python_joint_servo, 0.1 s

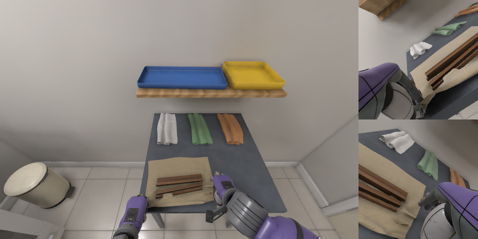R joints 5 37 -37 129 -8 -71 52, 309 -141 53, 0 0 -100, 100 0 0, 96, tips 15 -12 123, 21 104 125, 4 106 125, -13 106 122. L joints -12 34 -38 124 -43 -52 69, 268 129 25, 26 0 -97, -97 0 -26, 0, tips 16 -44 122, 21 -57 125, 4 -55 124, -13 -52 122. Torso joints 495. Base. Head 0 45. Camera 131 0 631, 71 0 -70, 0 -100 0
right.servo_j([0.089, 0.653, -0.638, 2.260, -0.132, -1.244, 0.913])
right.gripper.move(0.096)
right.move_thumb(0.015, -0.012, 0.123)
right.move_index(0.021, 0.104, 0.125)
right.move_middle(0.004, 0.106, 0.125)
right.move_ring(-0.013, 0.106, 0.122)
left.servo_j([-0.211, 0.586, -0.660, 2.165, -0.759, -0.902, 1.205])
left.gripper.move(0.000)
left.move_thumb(0.016, -0.044, 0.122)
left.move_index(0.021, -0.057, 0.125)
left.move_middle(0.004, -0.055, 0.124)
left.move_ring(-0.013, -0.052, 0.122)
torso.move(0.495)
base.move(0.000, 0.000, 0.000)
head.move(-0.001, 0.780)

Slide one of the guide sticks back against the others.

right.servo_j([0.089, 0.649, -0.641, 2.256, -0.135, -1.243, 0.913])
right.move_thumb(0.015, -0.009, 0.124)
right.move_index(0.021, 0.101, 0.126)
right.move_middle(0.004, 0.104, 0.125)
right.move_ring(-0.013, 0.105, 0.122)
left.move_thumb(0.017, -0.052, 0.119)
left.move_index(0.021, -0.050, 0.123)
left.move_middle(0.004, -0.054, 0.123)
